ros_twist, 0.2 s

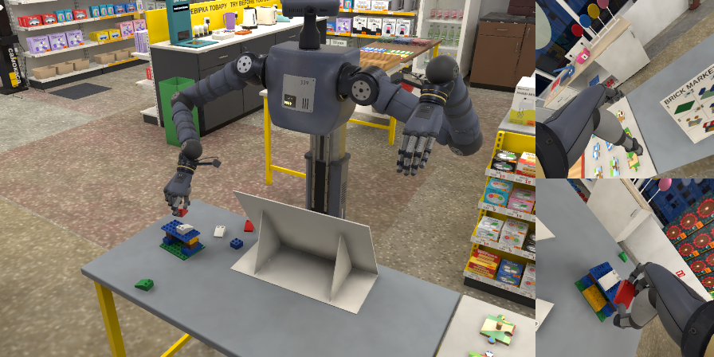R 484 -238 111, 15 -3 -99, 94 32 13, 26, tips 16 20 107, 17 77 108, 6 45 63, -11 43 56, -22 41 51. L 381 476 443, 0 0 -100, -100 0 0, 96, tips 15 12 123, 21 -106 124, 4 -106 125, -13 -107 122, -28 -104 102. Base. Camera 1394 767 907, -73 -51 -45, -57 82 -2

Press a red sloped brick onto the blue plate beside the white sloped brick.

right_twist: {linear: {x: 0.041, y: 0.002, z: -0.012}, angular: {x: 0.09, y: -0.08, z: -0.70}}
right_gripper: {position: 0.011}
right_thumb: {thumb_x: 0.000, thumb_y: 0.000, thumb_z: 0.000}
right_index: {index_x: 0.000, index_y: 0.000, index_z: 0.000}
right_middle: {middle_x: 0.000, middle_y: 0.000, middle_z: 0.000}
right_ring: {ring_x: 0.000, ring_y: 0.000, ring_z: 0.000}
right_little: {little_x: 0.000, little_y: 0.000, little_z: 0.000}
left_twist: {linear: {x: 0.000, y: 0.000, z: 0.000}, angular: {x: 0.00, y: 0.00, z: 0.00}}
left_gripper: {position: 0.096}
left_thumb: {thumb_x: 0.000, thumb_y: 0.000, thumb_z: 0.000}
left_index: {index_x: 0.000, index_y: 0.000, index_z: 0.000}
left_middle: {middle_x: 0.000, middle_y: 0.000, middle_z: 0.000}
left_ring: {ring_x: 0.000, ring_y: 0.000, ring_z: 0.000}
left_little: {little_x: 0.000, little_y: 0.000, little_z: 0.000}
cmd_vel: {linear: {x: 0.000, y: 0.000}, angular: {z: 0.00}}
